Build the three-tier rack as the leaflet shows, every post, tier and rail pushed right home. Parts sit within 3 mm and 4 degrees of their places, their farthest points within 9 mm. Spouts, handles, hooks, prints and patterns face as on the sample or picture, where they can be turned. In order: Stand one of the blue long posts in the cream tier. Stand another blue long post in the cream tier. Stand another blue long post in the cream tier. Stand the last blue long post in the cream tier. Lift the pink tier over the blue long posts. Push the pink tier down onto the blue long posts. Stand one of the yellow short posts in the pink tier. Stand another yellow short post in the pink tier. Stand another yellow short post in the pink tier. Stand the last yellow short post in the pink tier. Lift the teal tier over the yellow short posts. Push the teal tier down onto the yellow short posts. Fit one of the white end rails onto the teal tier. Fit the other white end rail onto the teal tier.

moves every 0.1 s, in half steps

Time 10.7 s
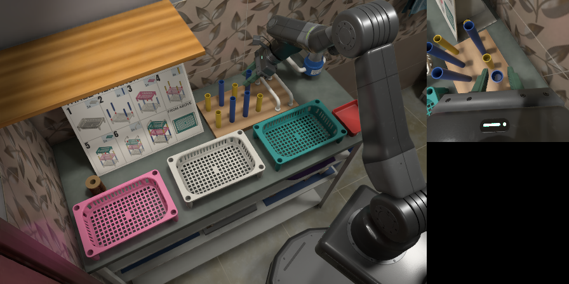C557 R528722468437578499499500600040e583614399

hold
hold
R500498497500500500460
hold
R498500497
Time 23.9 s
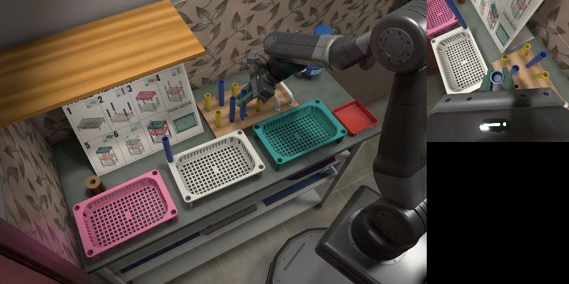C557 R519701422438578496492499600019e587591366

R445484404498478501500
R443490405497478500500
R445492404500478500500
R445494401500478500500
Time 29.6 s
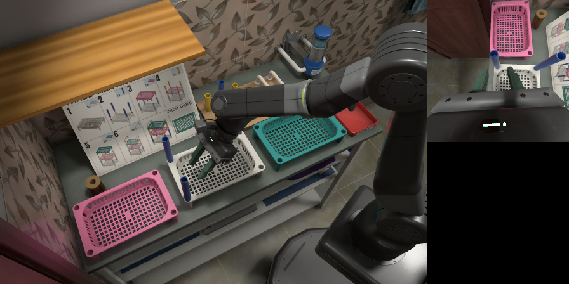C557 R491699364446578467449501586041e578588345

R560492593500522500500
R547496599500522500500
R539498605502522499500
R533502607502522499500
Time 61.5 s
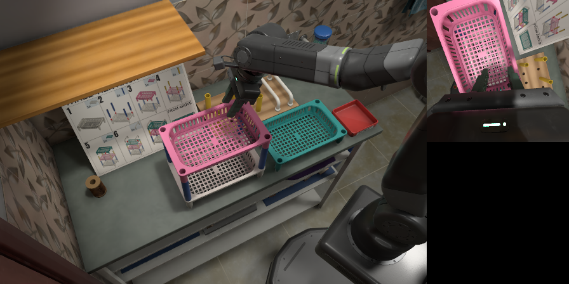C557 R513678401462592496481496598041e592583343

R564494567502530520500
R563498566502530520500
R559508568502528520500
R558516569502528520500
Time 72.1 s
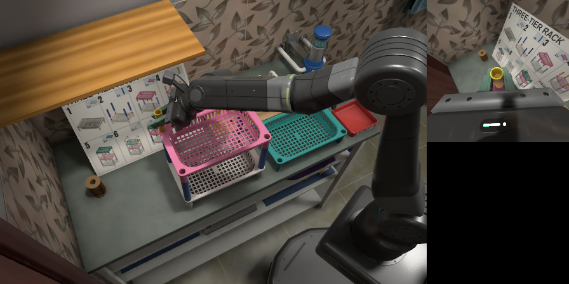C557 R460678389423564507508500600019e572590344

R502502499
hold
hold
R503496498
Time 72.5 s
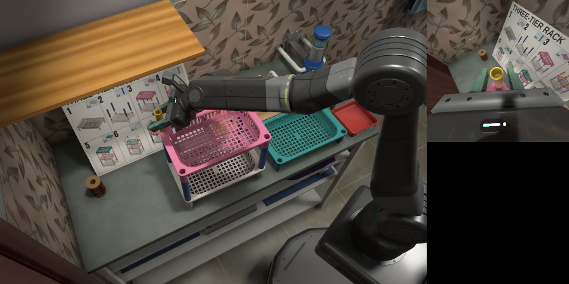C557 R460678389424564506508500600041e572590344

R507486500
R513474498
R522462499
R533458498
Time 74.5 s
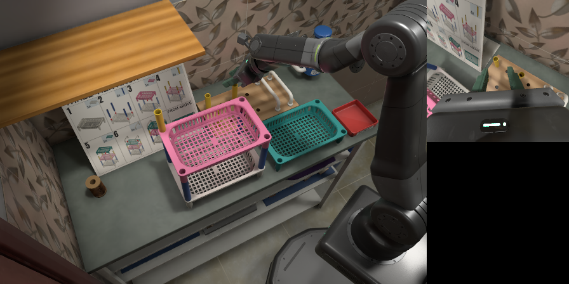C557 R514698446441575529545501589041e583591365

R540566572498510494500
R535568566499508496500
R526566553500506497500
R518560539500506497500
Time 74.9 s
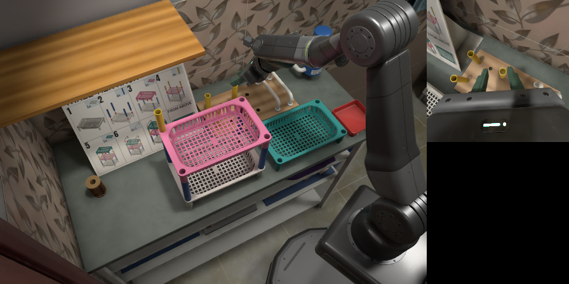C557 R520713459445577531550500587041e580600379

R505546521
R499530508
R498514501
hold
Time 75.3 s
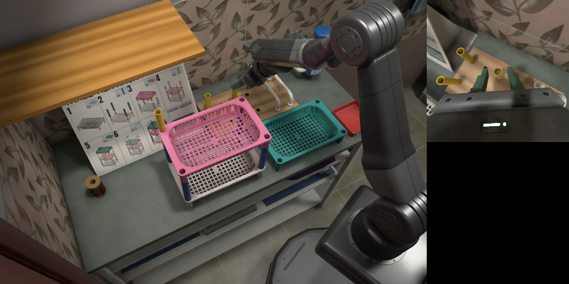C557 R520718462445577532551500586041e577604384

hold
hold
R499506498
R496516501
R491530504
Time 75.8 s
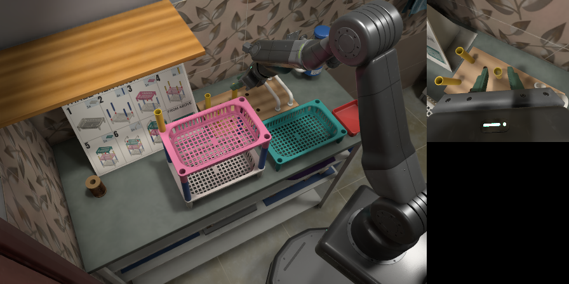C557 R520720462446577532551500586041e576605385

R486540505
R486546505
R488544504
R491534504
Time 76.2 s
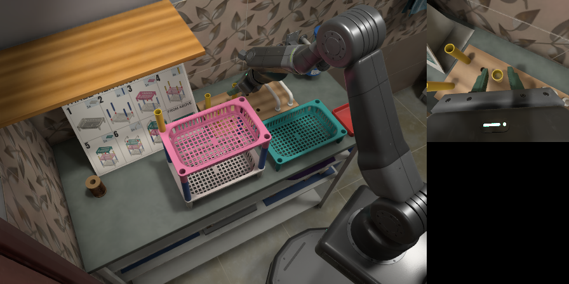C557 R517729463446578532551500586041e572611390

R494522502
hold
R500502497
hold
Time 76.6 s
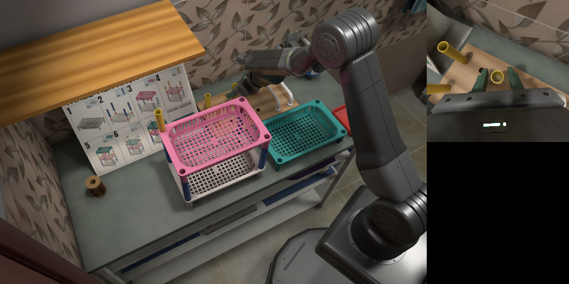C557 R516733464445577532551500586041e571613391

R502500499500500500460
hold
hold
hold
R499498498
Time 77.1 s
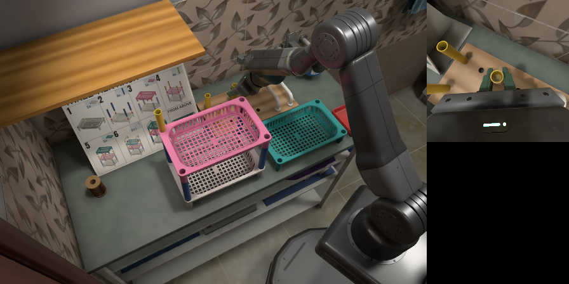C557 R516733464446577532551500586019e571613392

hold
hold
hold
R502486499
R500472497
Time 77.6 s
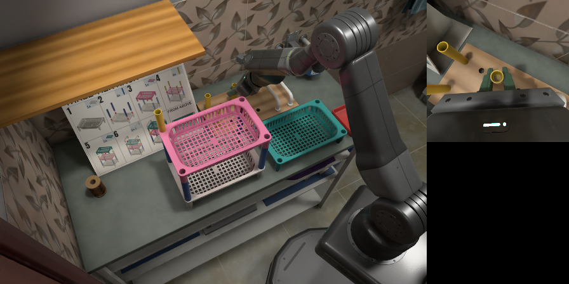C557 R516732464445577532551500586019e571613391

R501452494
R498436487502498499500
R492422471502494499500
R484414455503492500500
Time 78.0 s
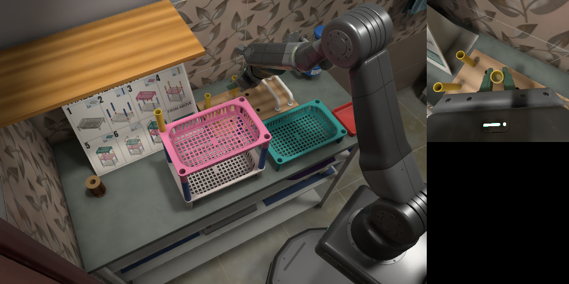C557 R515720461445577532549499587019e574606384

R481412440501490502500
R479414434501488502500
R477416430501486502500
R475416429501486502500
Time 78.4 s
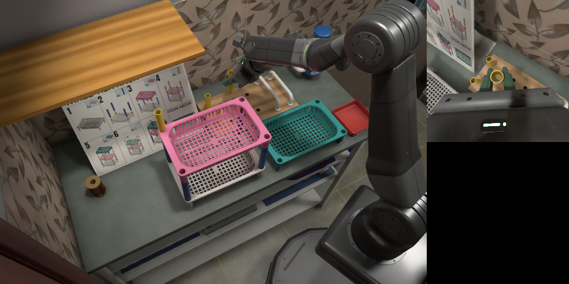C557 R511701448442576528542499591019e580595369

R474418430500486500500
R469418431500484500500
R467420430501482502500
R467422427503482500500
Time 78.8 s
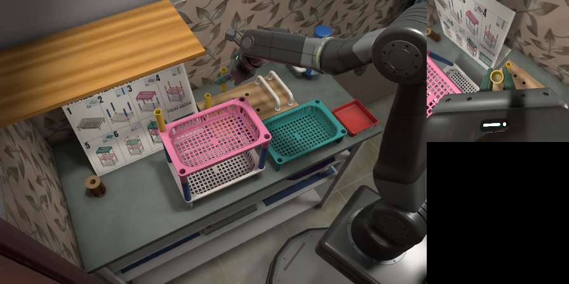C557 R504684433439576521531498595019e585588356

R471426422503482500500
R475434414502482503500
R479446406502482503500
R477456400501482502500
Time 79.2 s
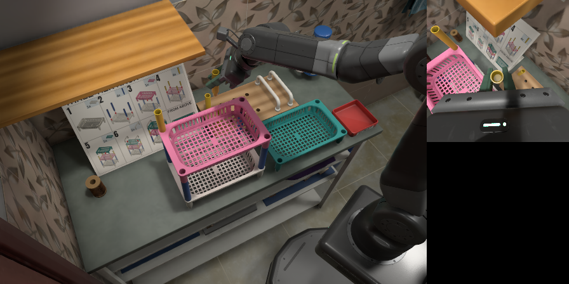C557 R498670415436575515518496598019e592583345

R472466397500482500500
R469478396497482500500
R465486397497480500500
R462492399499480498500
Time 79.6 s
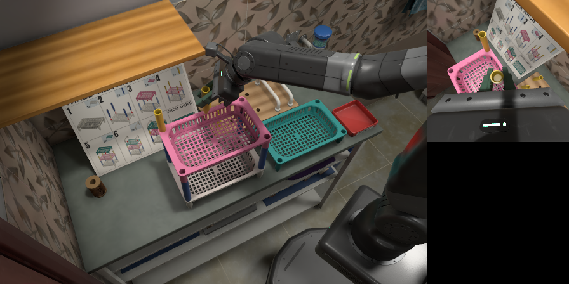C557 R491664393435575506505497600019e596581337

R465496411499482498500
R472498427497486500500
R481500447497490500500
R488500467499494498500
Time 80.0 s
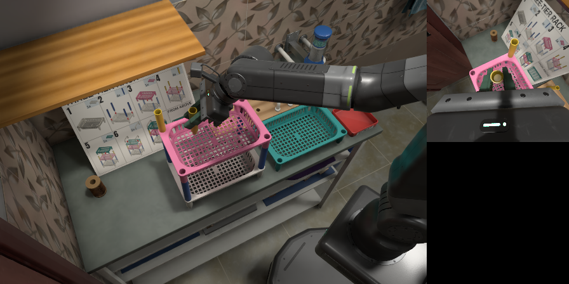C557 R485664377435576498495497600019e596581334

R495500484500496500500
hold
hold
hold
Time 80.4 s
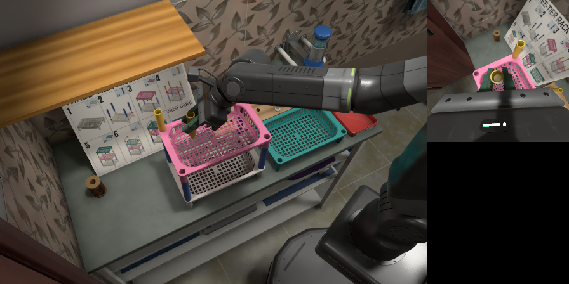C557 R484664374435576497492498600019e596581334

hold
hold
R504500502
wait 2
R501498502
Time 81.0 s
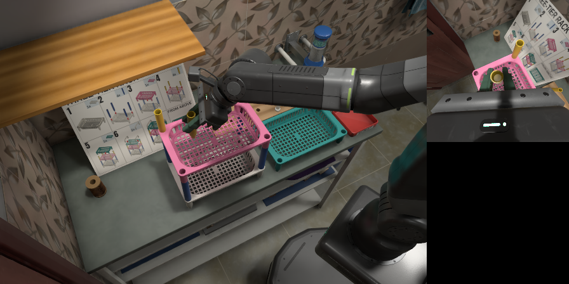C557 R484665375435576497492498600019e596581334

hold
R502500499
R500500490500498500500
R495500479499496498500
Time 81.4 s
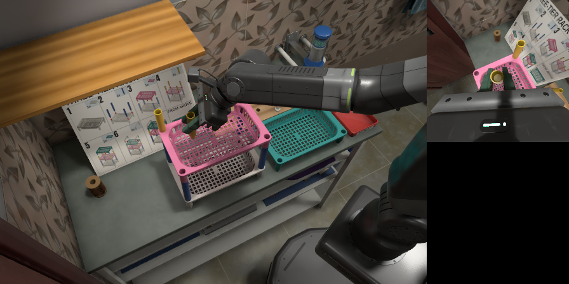C557 R484665373436576496491498600019e596581334

R489500464499494498500
R485504452499492498500
R479510441499488498500
R476516433499486498500
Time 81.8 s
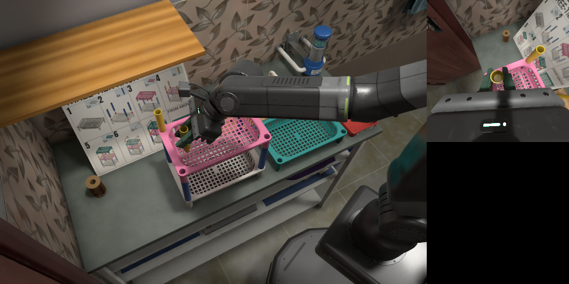C557 R480666363437577491484499599019e594581332

R478522439497488500500
R486524453497492500500
R494522475
R499520488500498500500
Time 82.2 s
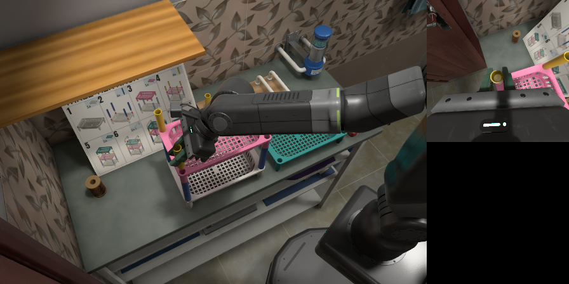C557 R477672354438578487479500598019e590582331

R502520496
R503520500
R501522502
R500524500499500498500
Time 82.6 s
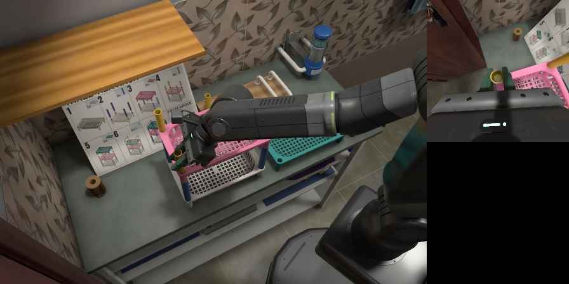C557 R476676354438578487479500598019e588583332

R500524500
R500532500
R500538500
R497540500499500496500
